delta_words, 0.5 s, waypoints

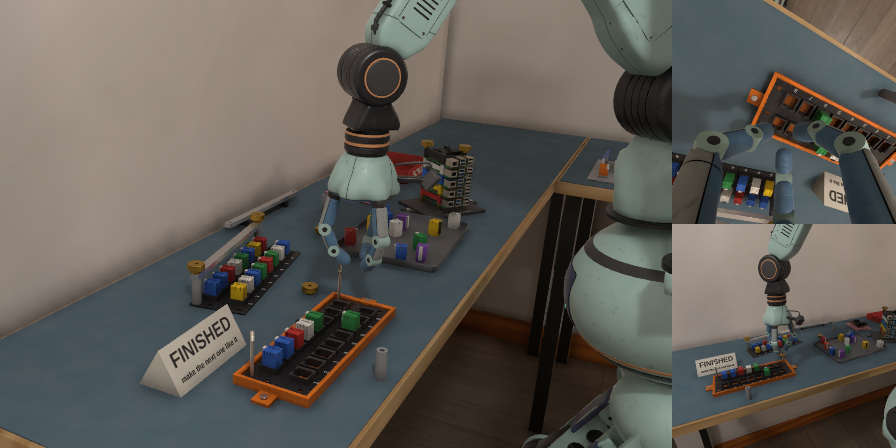R 49 370 904, -1 100 -1, -49 -1 -87, 23, tips 0 -21 146, 17 9 146, -16 9 146. Base. Camera 465, 2 34 94, 100 -5 0

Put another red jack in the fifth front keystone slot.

R right 29 away 192 cw 11 open 5t500498500i503502500m498501500
